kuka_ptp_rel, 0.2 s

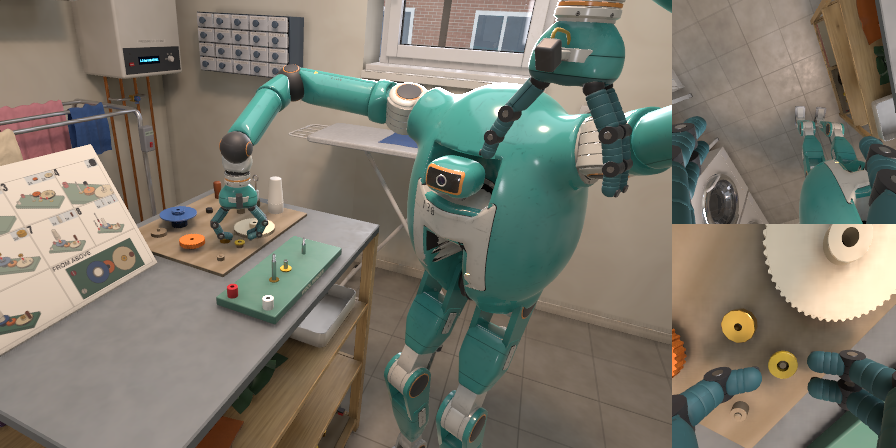R joints 77 85 -85 102 93 -67 -122, 429 -396 32, 1 0 -100, -91 42 -1, 34, tips 0 -26 129, 12 25 130, -12 26 130. L joints 116 79 -66 96 118 -115 141, 395 279 404, 0 0 -100, 0 -100 0, 126, tips 0 75 145, 12 -74 147, -12 -74 147. Torso joints 480. Base. Camera 899 482 540, -61 -67 -42, -76 65 5

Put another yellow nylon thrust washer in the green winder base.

R: PTP_REL {A1 -0.80, A2 -0.60, A3 -0.25, A4 -0.36, A5 -0.64, A6 0.91, A7 0.19}
R: GRIP(29.4)
R: SET_thumb({thumb_x 0.0, thumb_y 3.6, thumb_z -1.4})
R: SET_index({index_x 0.0, index_y -2.8, index_z -1.4})
R: SET_middle({middle_x 0.0, middle_y -2.8, middle_z -1.4})
L: PTP_REL {A1 0.00, A2 0.05, A3 0.01, A4 0.07, A5 0.03, A6 0.01, A7 0.03}
